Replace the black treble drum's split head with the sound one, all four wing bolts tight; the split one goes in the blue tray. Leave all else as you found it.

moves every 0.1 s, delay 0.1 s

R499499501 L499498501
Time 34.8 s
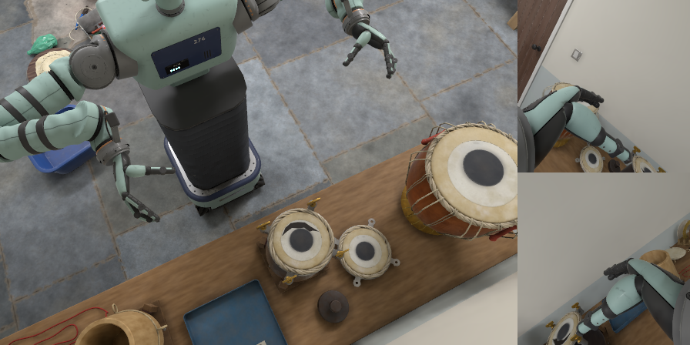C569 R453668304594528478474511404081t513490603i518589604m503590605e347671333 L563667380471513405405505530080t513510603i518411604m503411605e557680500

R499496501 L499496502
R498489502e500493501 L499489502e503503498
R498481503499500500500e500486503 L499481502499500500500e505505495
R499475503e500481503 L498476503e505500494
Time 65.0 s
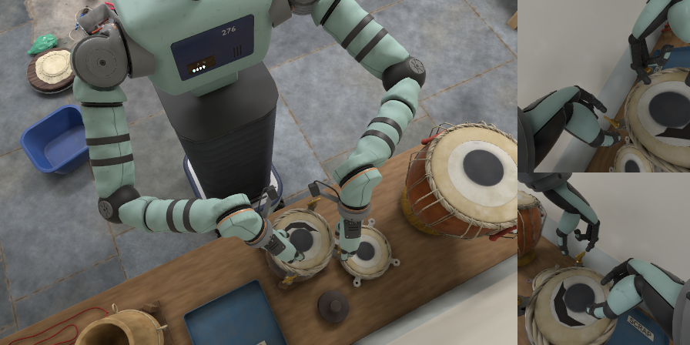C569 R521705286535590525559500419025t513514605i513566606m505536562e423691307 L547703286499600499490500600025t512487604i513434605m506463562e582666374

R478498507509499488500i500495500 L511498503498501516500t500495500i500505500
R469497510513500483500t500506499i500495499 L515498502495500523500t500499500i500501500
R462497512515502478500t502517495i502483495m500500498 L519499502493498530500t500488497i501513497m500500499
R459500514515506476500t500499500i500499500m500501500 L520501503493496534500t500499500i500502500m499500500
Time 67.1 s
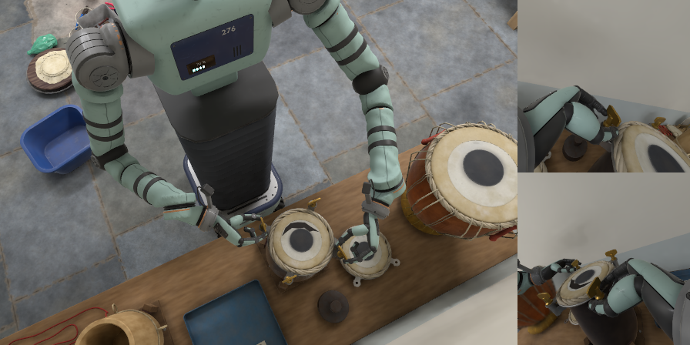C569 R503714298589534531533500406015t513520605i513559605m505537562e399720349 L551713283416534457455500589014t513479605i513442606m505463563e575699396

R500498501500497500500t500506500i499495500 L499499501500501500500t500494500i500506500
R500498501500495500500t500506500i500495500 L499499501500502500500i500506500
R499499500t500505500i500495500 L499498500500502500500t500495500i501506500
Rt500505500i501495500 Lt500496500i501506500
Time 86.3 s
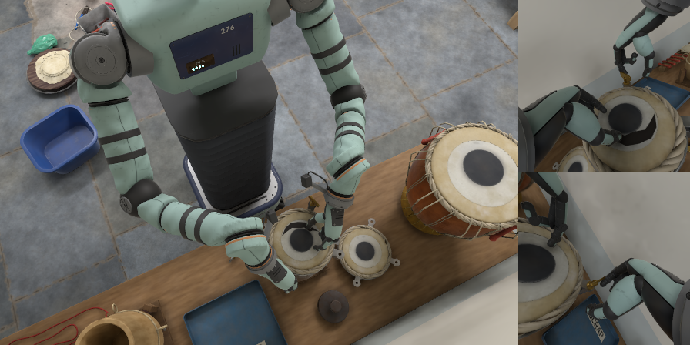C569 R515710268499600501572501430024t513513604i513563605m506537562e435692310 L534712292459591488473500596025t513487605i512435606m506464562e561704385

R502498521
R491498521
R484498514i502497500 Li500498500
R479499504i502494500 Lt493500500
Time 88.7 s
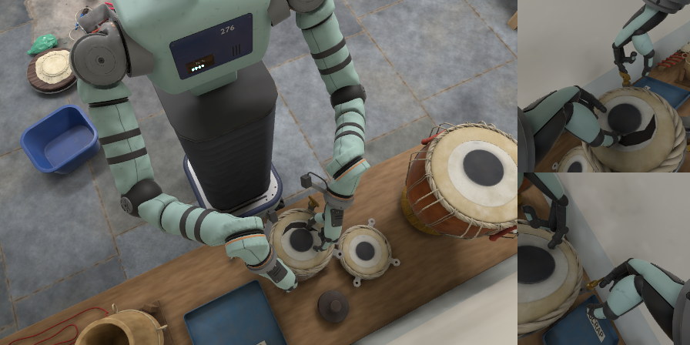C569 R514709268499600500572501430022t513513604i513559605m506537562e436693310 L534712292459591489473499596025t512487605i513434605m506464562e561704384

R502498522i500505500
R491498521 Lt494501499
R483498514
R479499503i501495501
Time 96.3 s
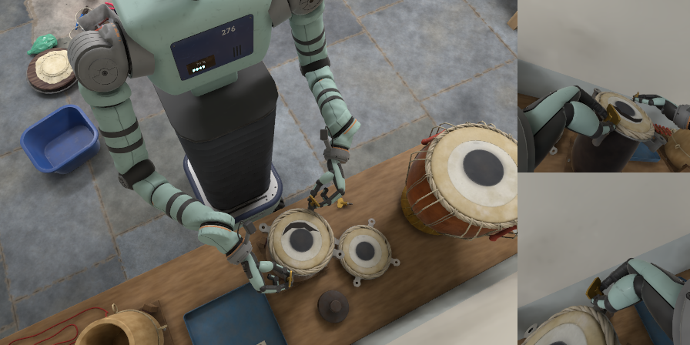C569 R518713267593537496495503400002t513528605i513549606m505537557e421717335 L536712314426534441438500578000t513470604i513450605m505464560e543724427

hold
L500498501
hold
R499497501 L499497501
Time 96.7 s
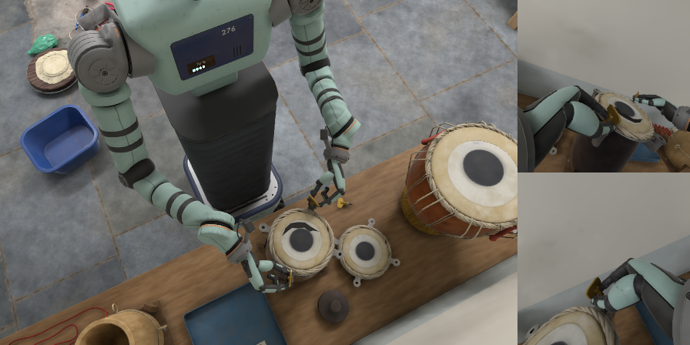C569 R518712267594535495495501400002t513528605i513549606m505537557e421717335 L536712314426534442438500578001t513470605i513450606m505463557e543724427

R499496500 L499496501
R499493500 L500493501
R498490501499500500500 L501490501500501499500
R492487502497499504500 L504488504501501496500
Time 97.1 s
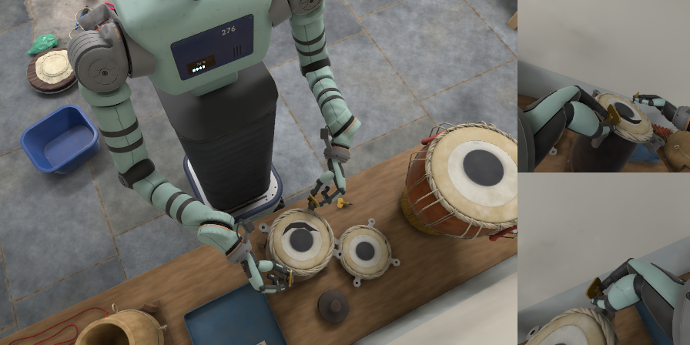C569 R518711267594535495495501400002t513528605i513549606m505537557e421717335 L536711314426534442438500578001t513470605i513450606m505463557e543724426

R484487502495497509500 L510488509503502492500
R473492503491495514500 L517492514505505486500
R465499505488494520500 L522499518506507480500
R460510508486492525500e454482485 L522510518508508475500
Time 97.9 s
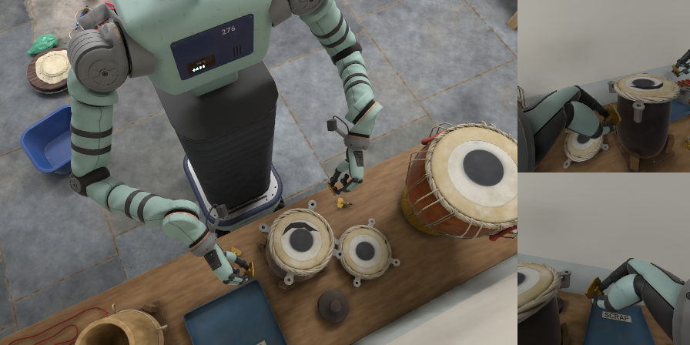C569 R492718272562578491521472406002t513528604i513548606m505537557e393707327 L550719324450579464458515590001t513470604i513450606m505463557e566713430

R471545515486486531500m500500498 L502549500509512468500m500499498e497502492
R474547513486485531500t501509497i501491497m500500498 L500551500509512467500t501491497i501508497m500500498
R478550512487484530500 L500550500508512467500m500500498
R481552512488484530500 L499550500508512468500m500500498
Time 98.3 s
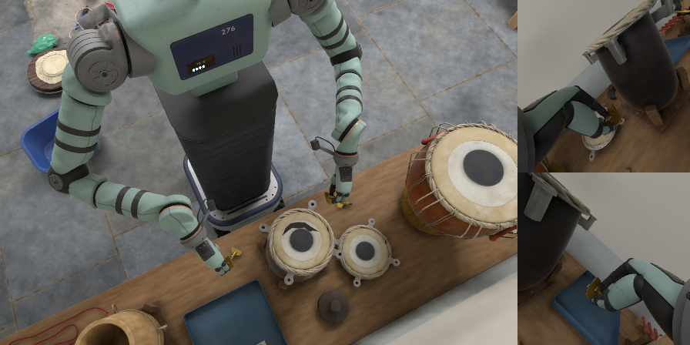C569 R478739278523595480554470422002t513528605i513548605m506537554e384702327 L553742325491598482485516597001t513470605i513450605m505463555e564714428

R484553511489484530500e508501495 L498549501508512470500
R486549509491486527500e512503495 L498544501507511473500
R488544508493488522500m500501499e513506498 L498539500505509478500
R492536507495491516500e512507500 L498532501503507485500
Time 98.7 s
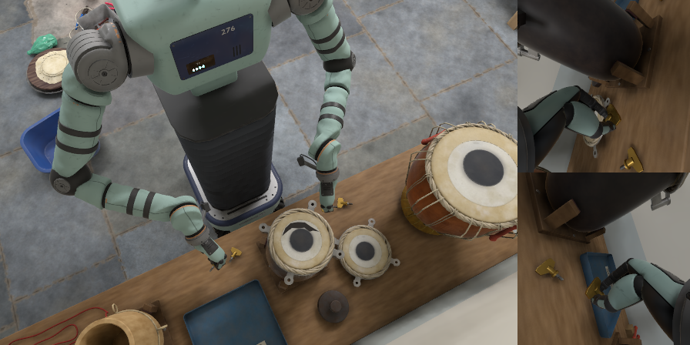C569 R469763281487593464581489442001t513529604i513548606m506537554e387703326 L554764325534594491509506599000t513469604i513450605m505463553e560717423

R495527505497494510500 L499525502502504491500
R498519503499497505500 L500517501501502495500
R499512502 L499511501
R500507501500500500500t501507498i501493498 L499507501t501493498i501507498
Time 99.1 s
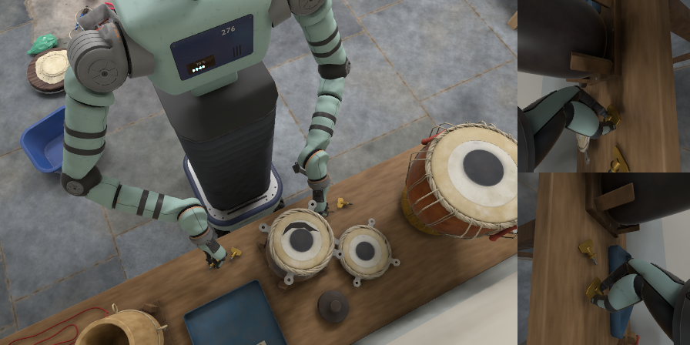C569 R466776283476587457587500451002t513529604i513548606m506538553e391706327 L555776325549587492517500599000t513469604i513450605m505463553e556719420

R500504501t501505499i501495499m500499501 L500503500t500496499i500505499m500500501
Rt501504499m500499502 L500501500i500504499m500500502
Rm500499503 L500499501m500500503
Rt501506498
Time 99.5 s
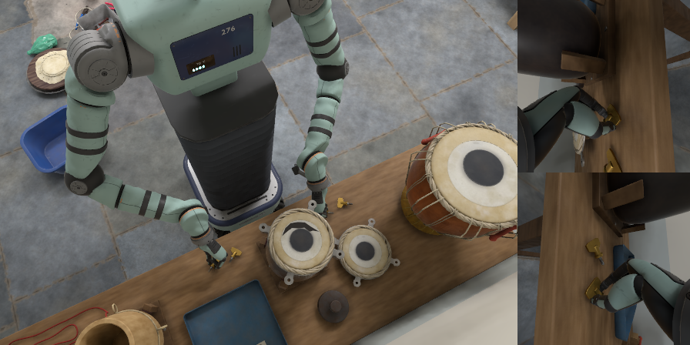C569 R466779283475587457587500451002t513528605i513548606m506537554e392707327 L555779325549587491517500599001t513470604i513450606m505463554e556719420

Rt501507498i501494498
Rt501508498i501493498
Ri501493497m500500499
Rt501509498i501492497
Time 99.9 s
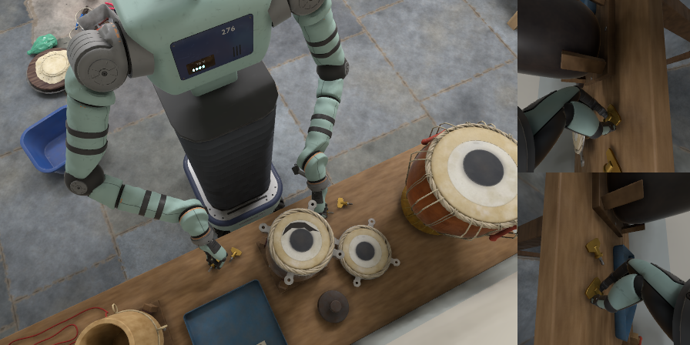C569 R466779283476587457587500451002t513528604i513548606m506537556e392707327 L555779325549587492517500599001t513470605i513450606m505463556e556719420

Ri501491497m500501498 L500498500
Rt501508498i501492498
Rt501509497i501491497
Rm500500499
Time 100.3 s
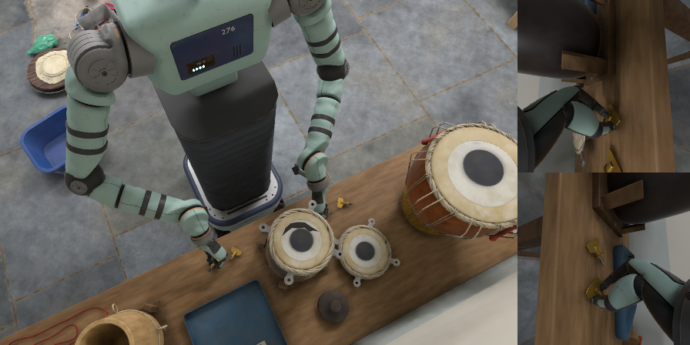C569 R466779283476587457587500451002t513529605i513548606m506538554e392707327 L555779325549587492517500599001t513470605i513450606m505463556e556719420

hold
Rt501507498i501493498 Lt501497499i501503499m500501501
L500499501t500506502i500492502m500501510
Lt500519502i500481502m499494530
Lt499532501i502472501m498470545
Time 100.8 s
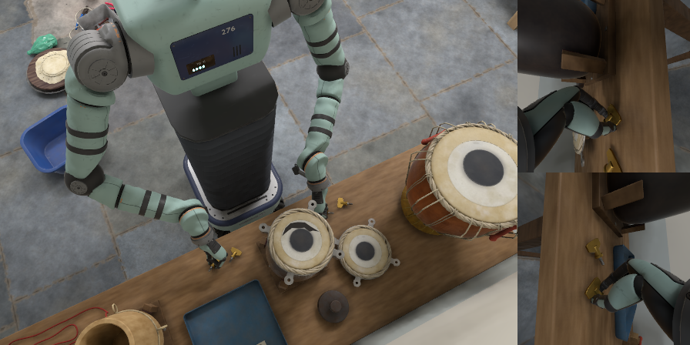C569 R466779283476587457587500451002t513528605i513548606m506538553e392707327 L555779325549587491517500599002t513471605i513448606m505464559e556719420

Lt501531498i503473499m498453537
Lt501523496i503482497m499459518
Lt500513497i502488497m500478503
Li502492497m500486499
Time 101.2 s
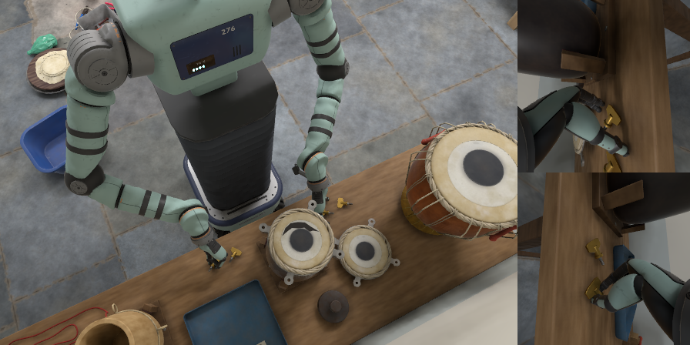C569 R466779283476587457587500451002t513528605i513548606m506538553e392707327 L555779325549587492517500599074t513506604i516418606m503421606e556719420

hold
Ri501494498m500500501
Rt500499500i500504500m500497505
Rt500485502i500519502m499503528
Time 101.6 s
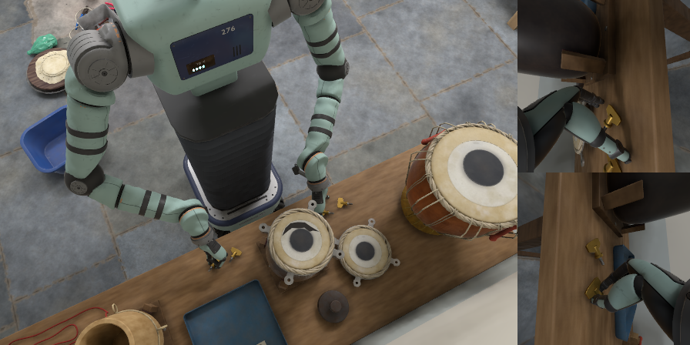C569 R466779283476587457587500451002t513528605i513548606m506537554e392707327 L555779325549587492517500599080t512511603i517414605m503410605e556719420

Rt499470501i502533501m497527547
Rt500465498i504535499m496549543
Rm498544523
Rt500487497i503512497m501525505
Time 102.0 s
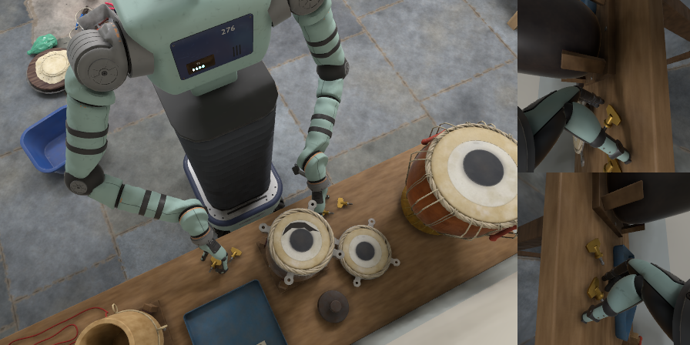C569 R466779283476587457587500451064t513498605i515581606m502569604e392707328 L555779325549587492517500599080t512511603i517414605m503410605e556719420

Ri503508498m501514500
Ri502506498
Rt500499500
R500497500500499501500t500507501i500497501m501497499 L500497501501500500500t500492501i501502500m500504500
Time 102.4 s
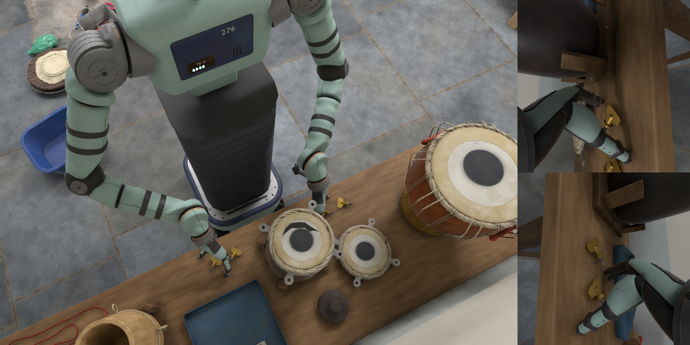C569 R466779283476587457587500451081t513490603i518590604m503589606e392707328 L555779325549587492517500599080t512511603i517414605m503410605e556719420

R500492501498496503500t500513501i499489501m501490499 L500490501503503497500t500487501i501507500m500510500
R501485502496492507500i499487502m500489500 L500481499506507494500t500485501i500509500m500513501
R503475504495487513500t500509500i500487500m500488500 L500470497511512490500t500487500i500507499m500513500
R507467508493481518500t500507500i500488500m500488500 L500459495515517485500t500487500i500508499m500512500
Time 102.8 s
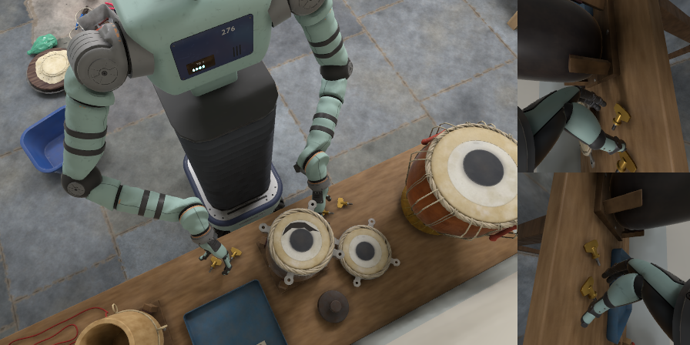C569 R467774283473583452591506459066t512500605i518579605m503579605e391705326 L555773325554584494524492597062t513497605i518423606m503421605e558718419

R512460513491475523500t500503499i500489500m500488500e507479475 L501449492518523483500t500488500i500510500m500512500
R516456517490471526500t500502498i500488500m500488500e513478473 L503442489521528482500t500493500i500511500m500511500
R519457521491470526500t500507499i500490500m500493500e519481475 L505440487522532482500t500496500i500505500m500505500
R521458524491469526500t500510500i500495500m500495500e524482477 L505441486522534484500t500498500i500505500m500504500
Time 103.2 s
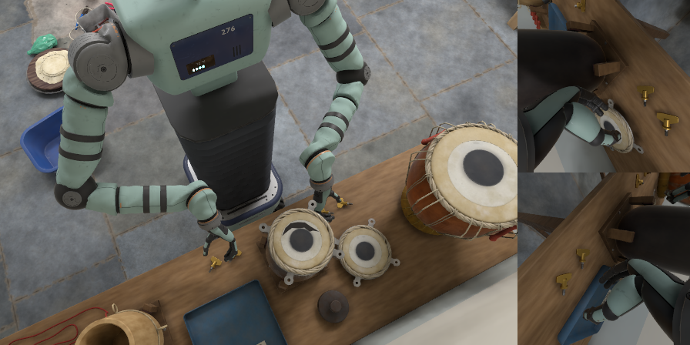C569 R472756289471564429593536494045t513507605i518564605m504564605e394697316 L556750320572569491551457575037t513485605i518435606m503436605e568710408

R521459524491468526500t500511500i500497500m500497500 L503443486521535486500t500498500i500502500m500501500
R522460524491467525500t500502500i500497500 L501445484519537488500t501493499i500505499m500503499
R524462523491467524500t500501500i500499500 L497448482517538490500t500499500i500502500m500501500
R525465522492467524500t500501500i500499500 L494452480516539491500t500501500
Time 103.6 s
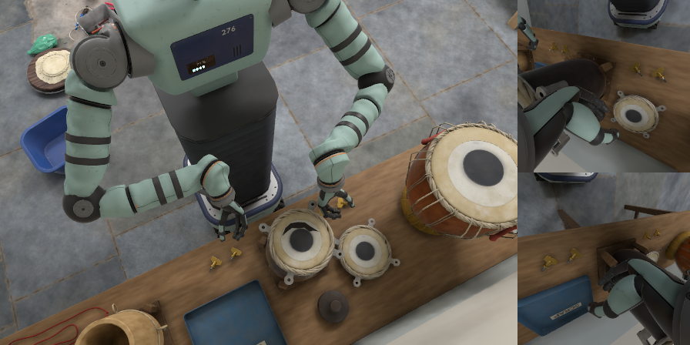C569 R483738298491545411567569527032t512516605i518559605m504560605e405689306 L558725313574559467567429523029t513481604i518439605m503438605e577695392

R527468522492466523500t501506499i500497499m500499499 L490456477514541491500i500499500
R529470520491465521500t500503500i500501500m500499500 L487459474512541492500
R530472518491464520500t500503500i500499500m500499500 L485467472511541494500e490477470
R529474516491465519500t500500501i500502500m500500501 L484476470510542494500e484485473
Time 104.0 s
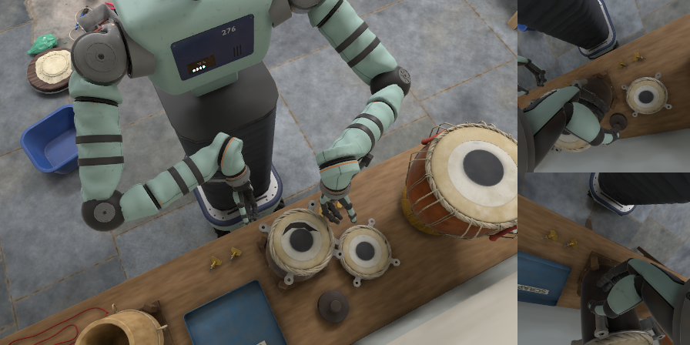C569 R494726306521535409527588540027t513519604i518558605m504559605e421679300 L553709302556559442556422474032t513483604i518439605m503438605e579679378

R526478511492470516500i500501500 L483486468507543495500e480491475
R521484505493475512500 L482493467506542495500e476495476
R514490501495482508500 L483499469504537496500
R508493499497489505500t500500499 L486502473503531497500
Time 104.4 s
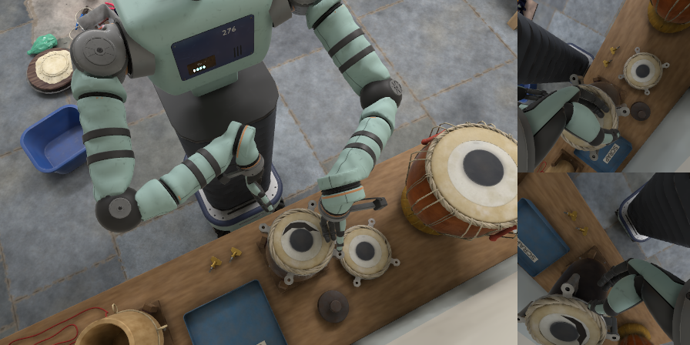C569 R507717311553534422486594531028t513519605i518559605m504559606e433668297 L545703287516566426519425437032t513483604i518438605m503438605e570674366

R503496499499495502500 L490501481501523497500
R500498500500498501500 L493500489500514498500
L497500496499506499500
hold
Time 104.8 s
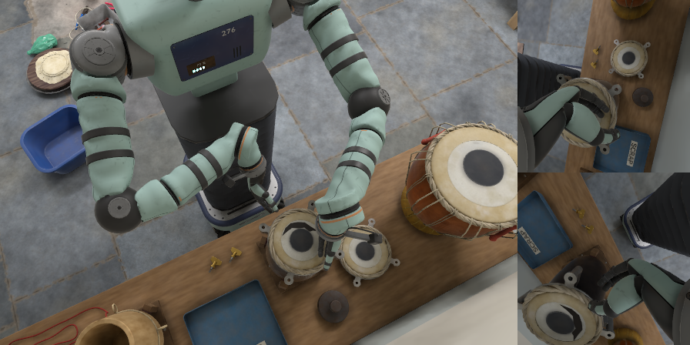C569 R510716310560535428478594527028t513519604i518559605m504559606e434665296 L539704278491569428492427432032t513483604i518438605m503438605e563672359

hold
L500498502500500500500
R500499501
hold
R501499500 L500500501
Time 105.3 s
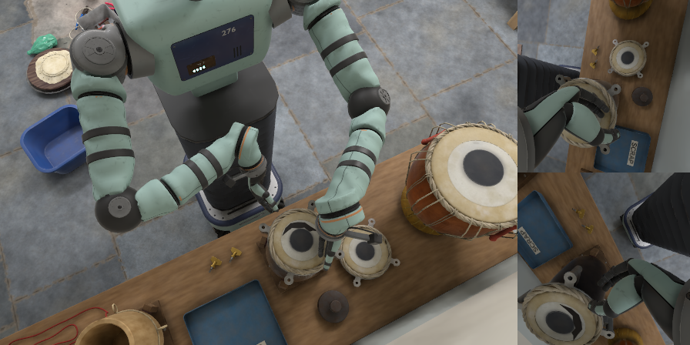C569 R510716311560535428478594527028t513519604i518559605m504559606e434665296 L539704277490568427491427432032t513483604i518438605m503438605e562672359

R506498494 L500504501
R510498489 L500508501
R509498490 L500508500
R506498493 L499506501
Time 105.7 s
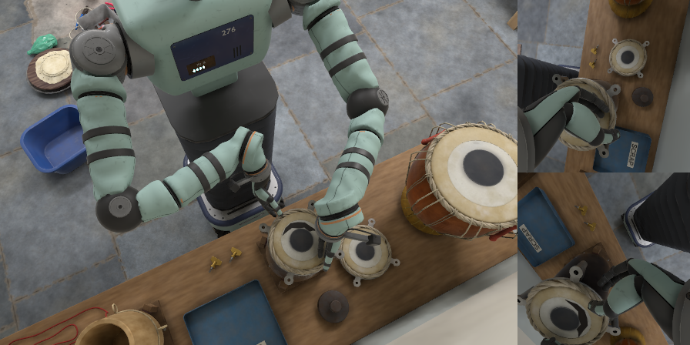C569 R513716307560535428478594527028t513519604i518559605m504559606e435665296 L539707277490568427491427432032t513483604i518438605m503438605e562674360

R503498496 L499504502
R502497498 L499502501
R501493499
R500490500 L499501500m500497501
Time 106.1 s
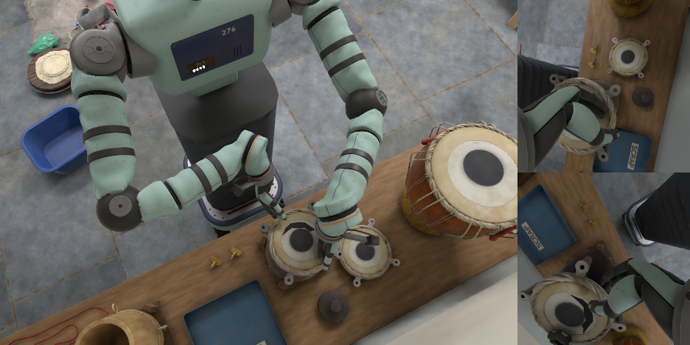C569 R515715305560535428478594527028t513519604i518559605m504559606e435664296 L539708278491568428491427432031t513483604i518438605m503441605e562675360

R500489500 Lm500496501
R500488500m500499499 Lm500495501
R500487500i500498500 Lm500494501
R500488499m500498499 Lm500492502
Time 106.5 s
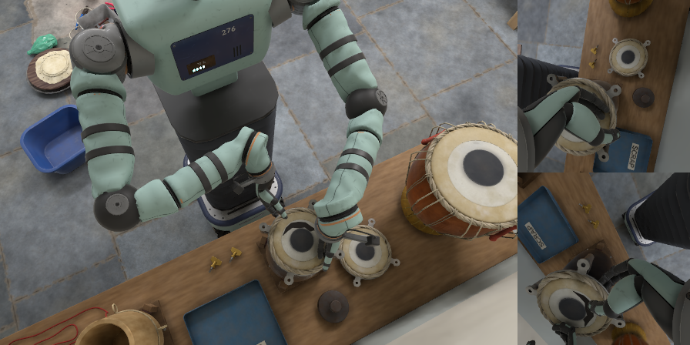C569 R515711305560535428478594527030t513519604i518562606m504561606e435661296 L539708278490569428491427432029t513483604i518438605m504443604e562675360

R502492497i500497500m500497499 Lm500491502
R504495495i500496500 Lm500489503
R505497494i500495499m500496499 Lm499487503
R505497494 Lm499486503
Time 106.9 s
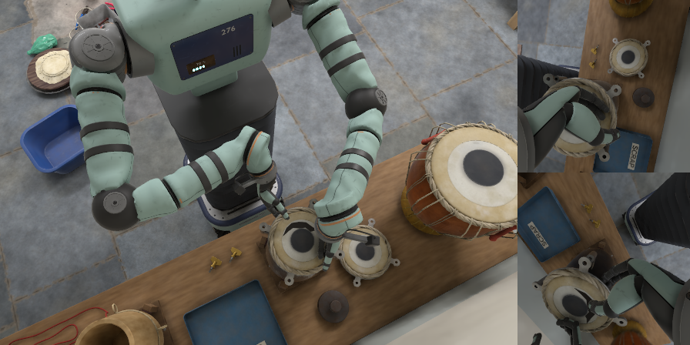C569 R516708303560535428478594527030t513519604i518562606m504562605e436659295 L539708278490569428491427432029t513483604i518438605m504445604e562674360

R505497493i500495499m500496499 Lm499485503
R505497494m500496499 Lm499483503
Ri500495499 Lm499482503
Lm498481503
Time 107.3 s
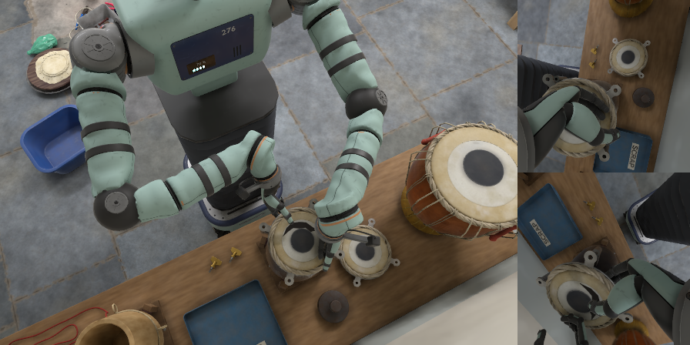C569 R518708301560535428478594527028t513519604i518561606m504558605e436659296 L539708277490569428491427432029t513483604i518438605m504444604e562674360

Ri499494499 Lm498480503
Lm498479503
R499499500499500499500t500502500i499498499m500500501 Lm498478503
R499500501497500497500t500504500i500499500m500501500
R498500502494500496500i500499500m500501500 Lm498478502
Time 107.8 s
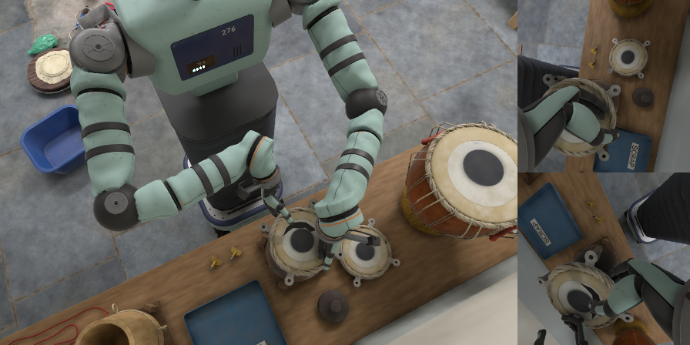C569 R518708301560533427479594526028t513520604i517562605m503558605e436659296 L539708277490569428491427432030t513483604i518438605m503442605e562674360

R498501502493500495500t500503500i501500500 Lm498477501
R499502502494500495500t500503501i500499500 L499503501
R499502501494500495500t500503501 L500497502m498477501
R499503501493500495500t500503500 L504492505
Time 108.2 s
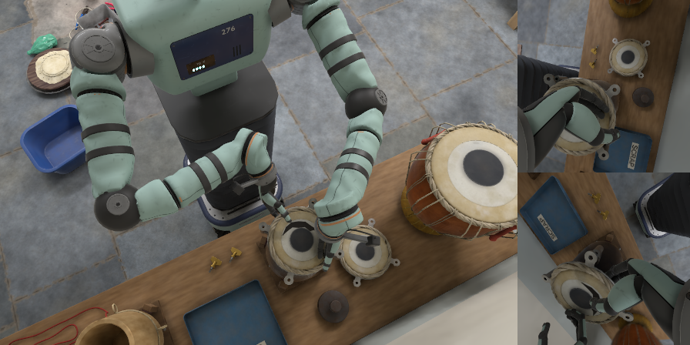C569 R517708302562523425486597517024t513523604i518563605m504557604e435662296 L539707277490569428491427432031t513483604i518438605m503440605e562674360

R499503501493500495500t500505500m500503501 L514490516
R500503500493500494500t500506499i500501500 L526491527m500487499
R501502500493501494500 L535494536m501495500
R501500499493501495500t499504500 L539497540m501502500
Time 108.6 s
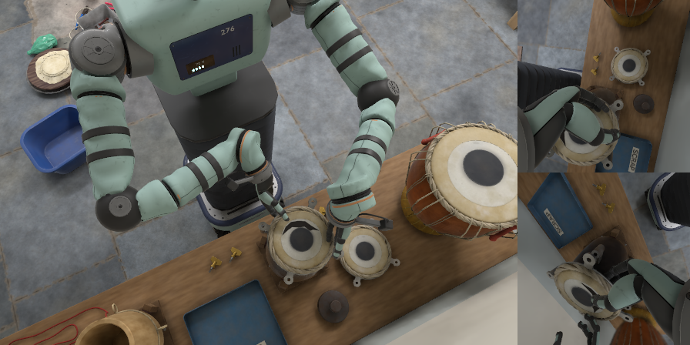C569 R516709302564508423495600506016t513529604i518560605m503554604e434666297 L547703286491568427491427433041t513483604i518438605m502420606e569674365

R501494499494500496500 L540499541m501512500e532506540
R502489498496500497500t500503500 L538501539500499500500m501517499e527507541
R501487499t500504500 L531507533497495500500m501514499
R499486501499500499500t500504500 L523514528495491500500
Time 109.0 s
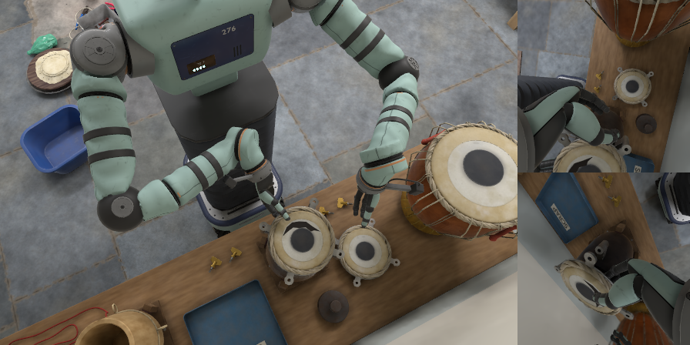C569 R517706302564500423500600500016t513533604i518562605m503560605e434668297 L564704303492567426492425434035t513483604i518438605m503433606e584677383

R498479502t500501500i500499500 L517518524493489500500m500504499
R498473502t501504498i500496499m500497499 L513521521492488499500
R498469501t501510495i500491498m500495498 L513523519491487499500m500501500
R498468500t502515492i500487497m500493497 L512522517492487500500
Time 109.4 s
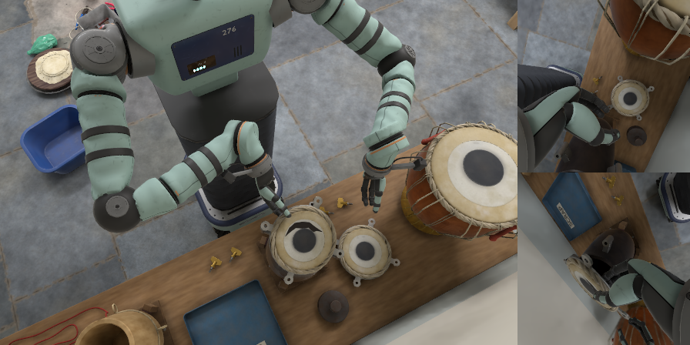C569 R517696302564499423501600499012t513537604i518562605m503560606e434663296 L572713313506558419503418442032t513483604i518438605m503438605e588685399

R496471497t501512494m500494498 L509517514493490500500e493520523
R492476489t501509496 L506512510495493499500
R485483476500500501500 L502506504
R480491465501500501500
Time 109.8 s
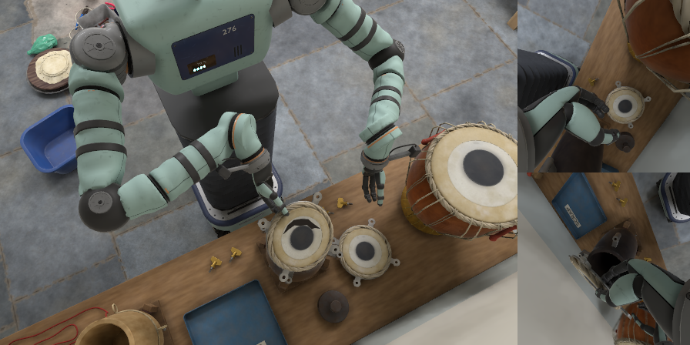C569 R516686300564499423501600499003t514542601i518556604m503557604e431655294 L577720318517550415510413451032t513483604i518438605m503438605e586694410

R476497458501500501500
R473500455501501501500m500495499
R473501455502501501500
R473501456
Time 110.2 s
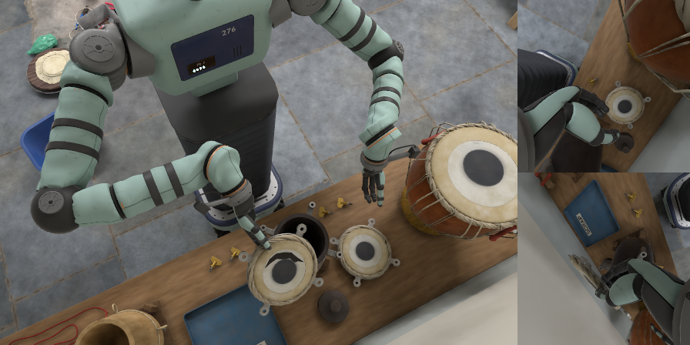C569 R506684282563502423498600502003t514542602i518556604m503557604e414651293 L577721317517550415510413451032t513483604i518438605m503438605e585694410

R474502457501500501500 L500498502
R475504458501499502500
R476510460502500502500
R478516464502500501500
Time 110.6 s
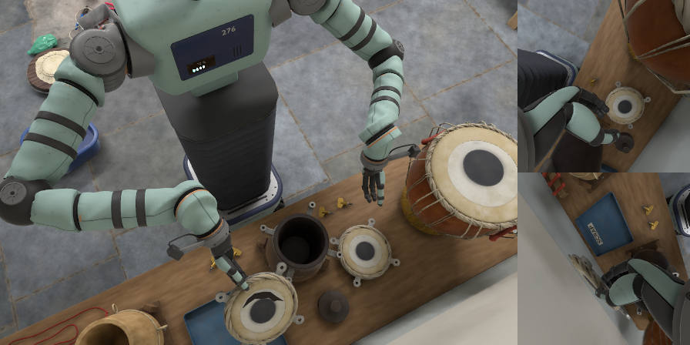C569 R493687259564506423496600505002t514542602i518556604m503556604e399648296 L577720318517550415510413451032t513483604i518438605m503438605e585694411

R480522468502500502500
R482527471502500502500
R484527473502500502500
R486525477502500502500
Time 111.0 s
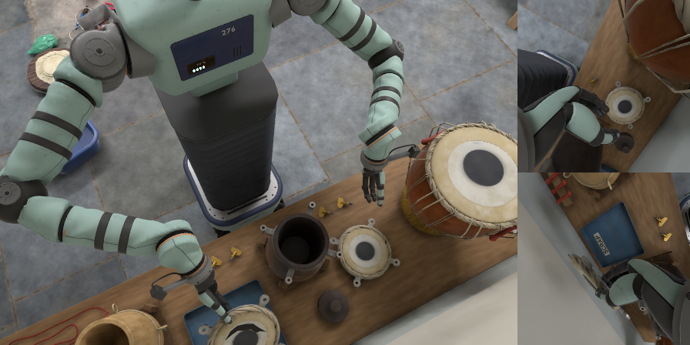C569 R485698244563511424493599508002t514542602i518556604m503556604e394650297 L577720318517550415510413451032t513483604i518438605m503438605e585694411

R489518484
R493511491501500501500
R497504497
hold
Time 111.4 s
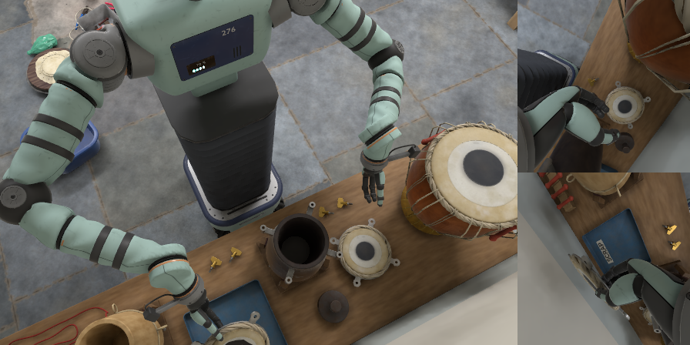C569 R481706237563514424491599511002t514542602i518556604m503556604e394653297 L577720317517550415510413451032t513483604i518438605m503438605e585694411

hold
hold
hold
R500501501 L499501501e502499499
R500506501e501509499 L499506501e509495499
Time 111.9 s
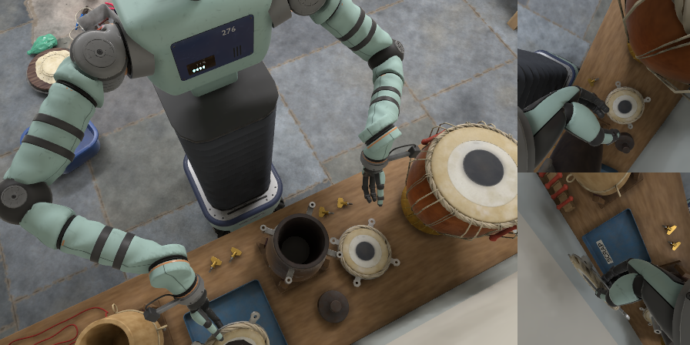C569 R481706237563514424491599511002t514542602i518556604m503556604e395653297 L577720318517550415510413451032t513483604i518438605m503438605e585694411

R500513501e501515497 L500513501e513496498
R500519501500500500500e501520496 L500519500e514501498
R500523501e500523496 L500523500500500501500e512506497
R500523501e500524496 L500523501e510509497
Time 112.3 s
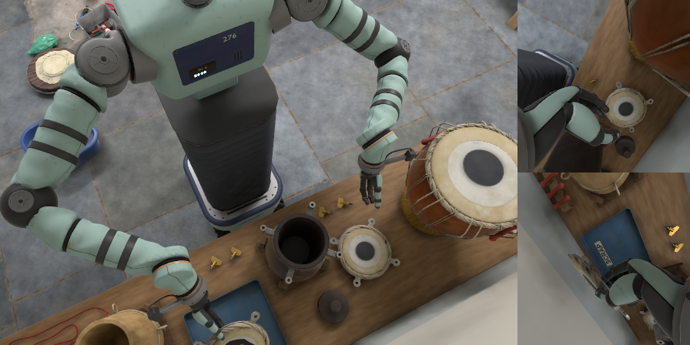C569 R481713237563515424491599511002t514542602i518556604m503556604e395659296 L577727317518550415510413451032t513483604i518438605m503438605e590693410

R499521501500500500500e500523496 L500522502e509510497
R499519501e500522496 L500519502e508511496
R499518501e500522496 L499518501e507512495
R500516501e499521496 L499517501e507512495
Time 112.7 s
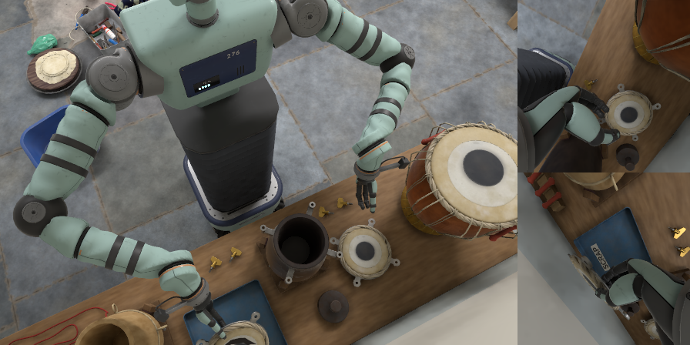C569 R481724237563515424490599512002t514542602i518556604m503556604e394669295 L577738318517550415510414451032t513483604i518438605m503438605e594698410

R500516501e500520495 L500517501e507513495
R500519501e499522495 L500519501e507514495
R499520501e499524495 L500520501e507514495
R499518501e499522495 L499518501e507513494
